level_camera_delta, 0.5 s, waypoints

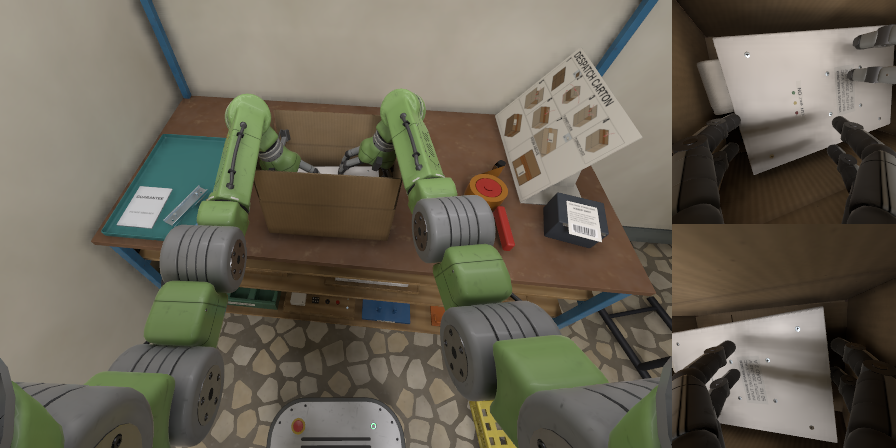R 76 639 602, -26 95 16, 95 28 -13, 107, tips 19 -62 147, 18 61 147, -18 61 147, -18 -62 146. L -97 624 539, 31 95 7, 94 -29 -20, 103, tips 19 62 147, 18 -57 148, -18 -62 147, -18 61 147. Base. Head 0 55. Camera 740, 0 82 57, 100 0 0

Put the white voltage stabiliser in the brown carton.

R488430491501501501514t500501500i500513494m500496501r500500500 L509386511499501500505i500496500m500499500r500500500 B500500500
